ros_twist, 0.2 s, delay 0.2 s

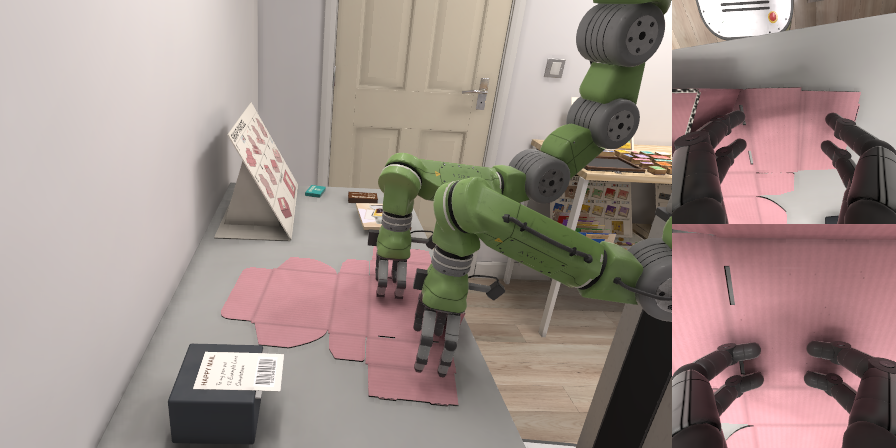R 475 -63 0, 1 0 -100, -1 100 0, 44, tips 18 -30 130, 18 30 130, -18 29 130, -18 -30 130. L 417 166 37, 7 0 -100, 7 100 1, 90, tips 18 54 147, 18 -52 147, -18 -53 146, -18 54 147. Base. Camera 563 852 543, 3 -92 -40, -100 -6 6

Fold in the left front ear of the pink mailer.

right_twist: {linear: {x: 0.000, y: 0.000, z: 0.000}, angular: {x: 0.00, y: 0.00, z: 0.00}}
right_gripper: {position: 0.058}
right_thumb: {thumb_x: 0.007, thumb_y: 0.003, thumb_z: 0.005}
right_index: {index_x: 0.000, index_y: 0.003, index_z: 0.008}
right_middle: {middle_x: 0.000, middle_y: 0.000, middle_z: 0.000}
right_ring: {ring_x: 0.000, ring_y: 0.000, ring_z: 0.000}
left_twist: {linear: {x: -0.035, y: -0.071, z: -0.002}, angular: {x: 0.02, y: 0.03, z: -0.03}}
left_gripper: {position: 0.093}
left_thumb: {thumb_x: 0.000, thumb_y: 0.000, thumb_z: 0.000}
left_index: {index_x: 0.000, index_y: 0.000, index_z: 0.000}
left_middle: {middle_x: 0.000, middle_y: 0.000, middle_z: 0.000}
left_ring: {ring_x: 0.000, ring_y: 0.000, ring_z: 0.000}
cmd_vel: {linear: {x: 0.000, y: 0.000}, angular: {z: 0.00}}
